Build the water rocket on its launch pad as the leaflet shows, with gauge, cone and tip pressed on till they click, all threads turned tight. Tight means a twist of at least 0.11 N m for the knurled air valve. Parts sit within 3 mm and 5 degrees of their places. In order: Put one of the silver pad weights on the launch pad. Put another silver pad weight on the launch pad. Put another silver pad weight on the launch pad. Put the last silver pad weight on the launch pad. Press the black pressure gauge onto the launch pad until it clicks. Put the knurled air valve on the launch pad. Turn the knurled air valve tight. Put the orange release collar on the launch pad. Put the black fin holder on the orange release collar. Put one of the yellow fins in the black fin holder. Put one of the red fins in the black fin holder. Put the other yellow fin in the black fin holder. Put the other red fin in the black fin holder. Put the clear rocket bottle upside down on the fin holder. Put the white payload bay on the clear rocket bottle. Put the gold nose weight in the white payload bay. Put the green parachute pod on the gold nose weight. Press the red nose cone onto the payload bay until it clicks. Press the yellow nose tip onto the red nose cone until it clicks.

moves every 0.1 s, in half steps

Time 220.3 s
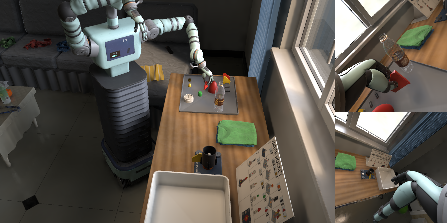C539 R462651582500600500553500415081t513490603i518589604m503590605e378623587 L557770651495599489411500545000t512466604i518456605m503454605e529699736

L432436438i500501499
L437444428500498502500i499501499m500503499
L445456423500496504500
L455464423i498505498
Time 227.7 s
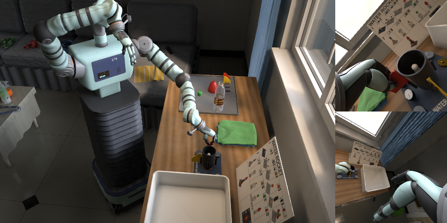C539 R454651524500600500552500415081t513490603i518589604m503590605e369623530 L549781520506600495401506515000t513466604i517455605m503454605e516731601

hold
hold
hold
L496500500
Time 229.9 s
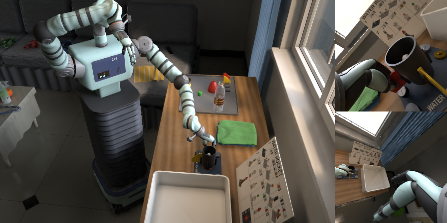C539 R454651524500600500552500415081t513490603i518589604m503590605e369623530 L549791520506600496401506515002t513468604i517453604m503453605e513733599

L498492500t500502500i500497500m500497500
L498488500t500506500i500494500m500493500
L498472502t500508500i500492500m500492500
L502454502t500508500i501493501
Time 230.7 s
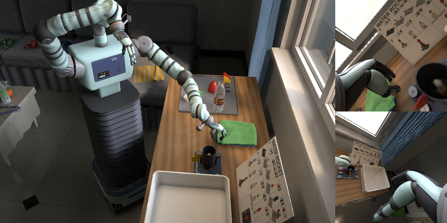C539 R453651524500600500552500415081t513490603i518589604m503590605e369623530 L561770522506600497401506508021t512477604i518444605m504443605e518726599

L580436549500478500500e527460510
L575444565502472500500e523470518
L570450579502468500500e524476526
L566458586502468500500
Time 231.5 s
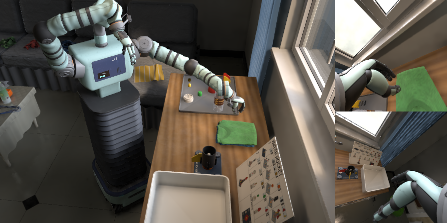C539 R454651524500600500553500415081t513490603i518589604m503590605e369623530 L590754555504600500407504464022t512478604i518444605m504443605e529716612

L541482595502466500500
L534486590502468502500
L527490574500474502500
L520492557502482500500
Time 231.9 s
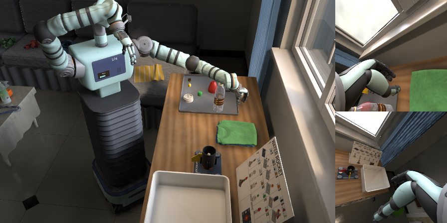C539 R454651525500600500552500415081t513490603i518589604m503590605e369623530 L599752576503600501418503442022t512478604i518444605m504443605e531714620

L508492532502490500500
hold
L496496500
hold
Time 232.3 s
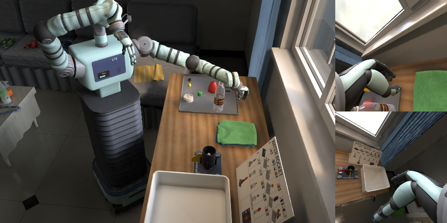C539 R454651524500600500552500415081t513490603i518589604m503590605e369623530 L600752578502600502420503440022t512478604i518444605m504443605e531714621

hold
hold
B498502500
B490508500
B479517500
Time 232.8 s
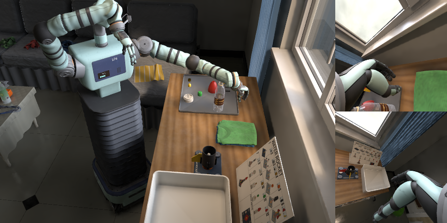C539 R454651525500600501552501415081t513490603i518589604m503590605e369623533 L601752579502600502420503440022t512478604i518444605m504443605e532714623

B469526500
B462532500
B457536500
B455538500
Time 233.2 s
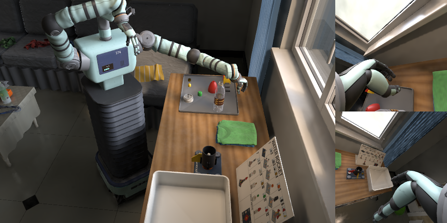C539 R456650548500600500553500415081t513490603i518589604m503590605e372622554 L604751602503600502420503440022t512478604i518444605m504443605e535714645

B457536500
B461532500
B468526500
B477519500
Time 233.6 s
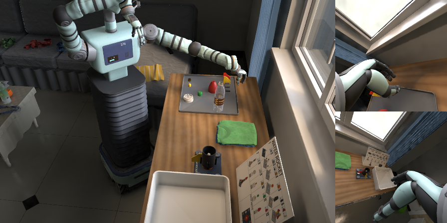C539 R460650570500600500552500415081t513490603i518589604m503590605e375623575 L607752624502600502420503440022t512478604i518444605m504443605e538714665

B488510500
hold
hold
hold
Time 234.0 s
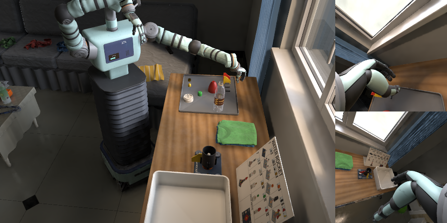C539 R460651573500600500552500415081t513490603i518589604m503590605e375623579 L607752627502600502420503440022t512478604i518444605m504443605e538714669

hold
hold
hold
hold
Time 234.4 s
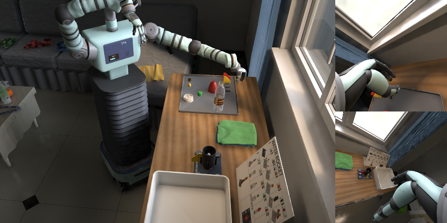C539 R461650574500600500552500415081t513490603i518589604m503590605e376623580 L607752628502600502420503440022t512478604i518444605m504443605e538714670

hold
L496496496
R496504498 L496502498e498512494
R498518500e506520496 L496518502e495540488
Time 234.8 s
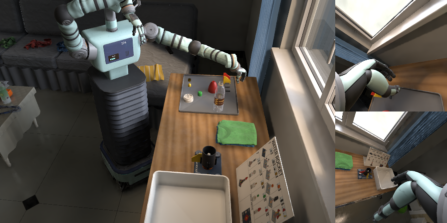C539 R460651573500600500552500415081t513490603i518589604m503590605e376623579 L607752627502600502420503440022t512478604i518444605m504443605e538715669

R500534500e507536491 L498536504e493566484
R500548500e507546487 L498548500502500500500e493578480
R498550498502500500500e505548486 L498548498502500500500e490580479
R496542498e505544488 L498540500e491578481
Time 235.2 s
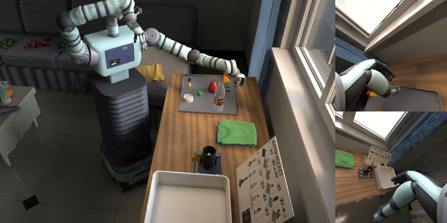C539 R461662573500600501552501415081t513490603i518589604m503590605e376632576 L607763627502600502420503440022t512478604i518444605m504443605e536731666

R494534502500500500500e505540492 L496532500e490576479
R492530507e506540494 L494528502e486578469
R492518507e506538496 L496518504500500498500e483576459
R494502506498500500500 L496502502e483546459
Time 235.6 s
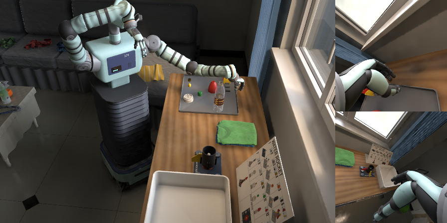C539 R461669573500600501552501415081t513490603i518589604m503590605e377641575 L607770627502600502420503440022t512478604i518444605m504443605e533749660

L496494500e488514475
hold
R494500502
L496498500500500500500
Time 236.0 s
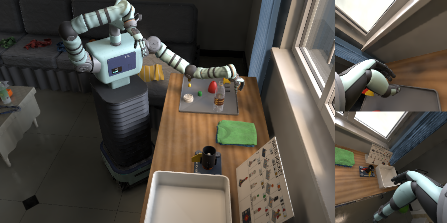C539 R460668574500600500552500415081t513490603i518589604m503590605e377641576 L607769628503600502420503440022t512478604i518444605m504443605e531751657

L500498504500498500500
L508498526500490500500
L514496555500482500500
L522496587500472500500
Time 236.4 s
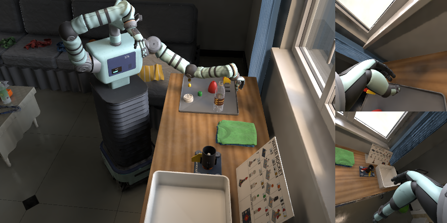C539 R461669573499600500552500415081t513490603i518589604m503590605e377641575 L609770634502600502425503434022t512478604i518444605m504443605e532750659

L526498610500464502500
L524502619500462502500
L520506619500462500500
L514510619500462500500
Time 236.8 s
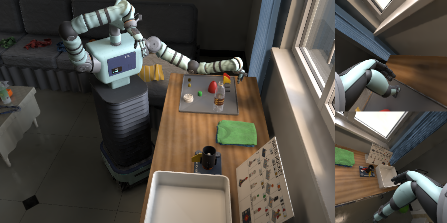C539 R461669574499600500552500415081t513490603i518589604m503590605e377641575 L616771659500600501446501416022t512478604i518444605m504443605e536747667

L508514620500462500500e513482549
L500520620500464500500e510486553
L492526619500466500500e504496552
L478534612500468500500e494512551
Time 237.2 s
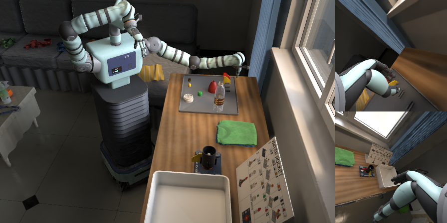C539 R461669574499600500552500415081t513490603i518589604m503590605e377641575 L617776685499600500471500404022t512478604i518444605m504443605e538745678

L465542601500472500500
L454544581502480500500
L450542558502488500500
L460536533
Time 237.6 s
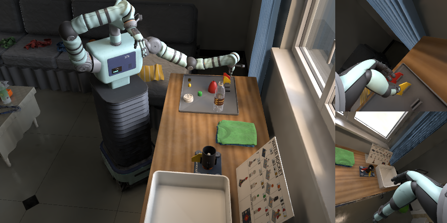C539 R461669574499600500552500415081t513490603i518589604m503590605e377641575 L608787703499600500487500401022t512478604i518444605m504443605e531755688

L475526514
L486512505
hold
hold
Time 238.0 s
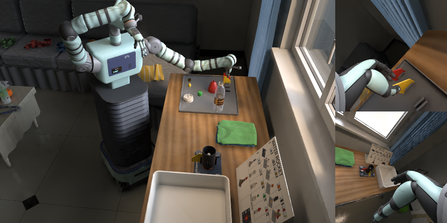C539 R461669573499600500552500415081t513490603i518589604m503590605e377641575 L605791705499600500487500401022t512478604i518444605m504443605e529758690

hold
L498510502500498502500
L500522504
L500526504
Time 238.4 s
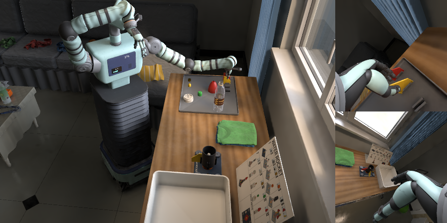C539 R461669573499600500552500415081t513490603i518589604m503590605e377641575 L606794706498600501488500401022t512478604i518444605m504443605e529758690

L498528502
L498520500
L498510500
hold
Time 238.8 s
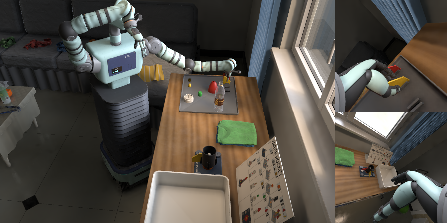C539 R461669573499600500552500415081t513490603i518589604m503590605e377641575 L606799706498600501488500401022t512478604i518444605m504443605e529758690

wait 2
Lt500493501i501505500m499505501
hold
Lt501492500i500505500m500505501
Lt501492499i499505500m500506500
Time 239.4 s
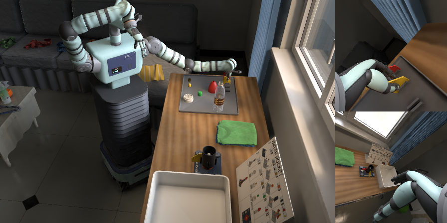C539 R461669573499600500552500415081t513490603i518589604m503590605e377641575 L606799706498600501488500401011t513471605i519448606m503448606e529758690

Lt501494499i499505500m500507499
Li500506499m500505499
Li500505499
Lt500498499i500504498m501503499
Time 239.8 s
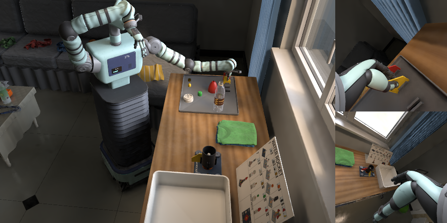C539 R461669573499600500552500415081t513490603i518589604m503590605e377641575 L606799706498600501488500401001t514467604i518454605m503453606e529758690

Lt500496499i499506498m501503499
Lt500494498i499508496m501504498
Lt500493498i499509496
Lt500491497i499509496
